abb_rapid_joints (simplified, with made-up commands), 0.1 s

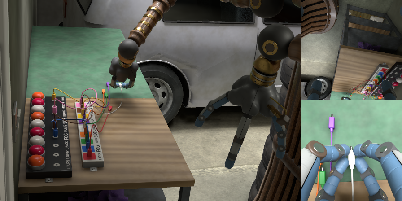R joints 68 90 -127 108 52 -86 -79, 543 -612 60, -3 -63 -78, -68 59 -45, 18, tips 0 -18 179, 18 0 178, 1 20 180, -20 -1 180. L joints 98 97 -84 143 -75 78 102, 395 366 323, 5 -20 -98, 53 83 -15, 195, tips 0 110 179, 110 0 179, 0 -110 179, -110 0 179. Torso joints 451. Base. Camera 891 1336 885, -23 -88 -42, -97 21 10
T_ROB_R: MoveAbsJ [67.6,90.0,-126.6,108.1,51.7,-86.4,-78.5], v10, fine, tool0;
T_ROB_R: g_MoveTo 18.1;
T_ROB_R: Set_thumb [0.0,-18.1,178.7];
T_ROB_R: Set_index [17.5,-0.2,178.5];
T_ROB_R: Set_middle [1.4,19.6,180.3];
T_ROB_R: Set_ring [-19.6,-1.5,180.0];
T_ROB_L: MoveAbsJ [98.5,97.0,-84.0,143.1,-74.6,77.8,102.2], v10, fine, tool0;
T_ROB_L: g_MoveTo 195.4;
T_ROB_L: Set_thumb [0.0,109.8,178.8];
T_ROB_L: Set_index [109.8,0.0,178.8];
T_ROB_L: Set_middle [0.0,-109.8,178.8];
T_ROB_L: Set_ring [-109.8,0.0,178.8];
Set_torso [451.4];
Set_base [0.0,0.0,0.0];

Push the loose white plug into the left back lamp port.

T_ROB_R: MoveAbsJ [69.5,92.9,-121.1,112.2,58.2,-86.9,-80.5], v300, fine, tool0;
T_ROB_R: g_MoveTo 3.1;
T_ROB_R: Set_thumb [0.0,-18.2,178.4];
T_ROB_R: Set_index [17.8,-0.5,178.7];
T_ROB_R: Set_middle [-2.6,14.6,178.3];
T_ROB_R: Set_ring [-16.5,1.5,177.9];
T_ROB_L: MoveAbsJ [98.4,97.0,-84.0,143.0,-74.6,77.8,102.2], v10, fine, tool0;
Set_base [0.2,0.0,0.0];
